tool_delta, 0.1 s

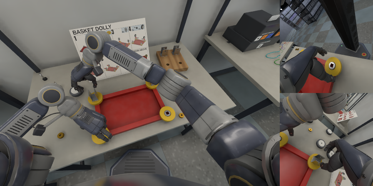R -245 451 322, 0 100 1, -95 0 -31, 44, tips 15 18 125, 23 76 126, 6 76 125, -10 40 67, -21 39 60. L -181 518 129, 0 100 -1, -90 1 45, 89, tips 15 5 124, 24 -99 126, 7 -99 126, -10 -40 66, -21 -39 59. Base. Head 0 57. Camera 598, 0 84 54, 100 0 0

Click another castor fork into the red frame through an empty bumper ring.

R500500500t500499500i500501500m500500500r500500500l500500500 L500500500500500500499t500500500i500500500m500500500r500500500l500500500 B500499502
